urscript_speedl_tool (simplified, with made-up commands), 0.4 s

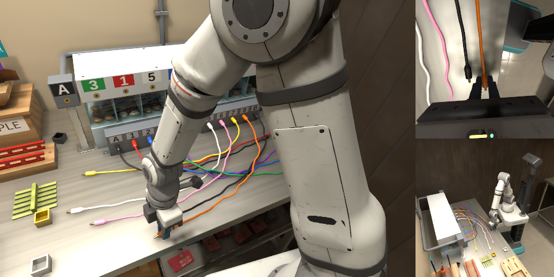R -74 595 305, -2 99 -13, 55 -9 -83, 13. Base. Camera 615, 5 65 75, 100 -7 0

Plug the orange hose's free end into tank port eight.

speedl(in_tool([0.123, -0.045, -0.131, 0.06, -0.01, 0.35]), a=5)
rq_move(255)
set_base([0.000, 0.000, 0.000])
